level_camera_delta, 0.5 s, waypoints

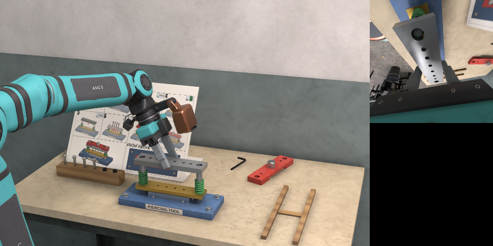R -52 640 1434, 42 89 -16, 35 0 94, 50. Camera 776, 0 35 94, 100 1 0

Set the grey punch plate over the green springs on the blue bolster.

R500507500500500500490
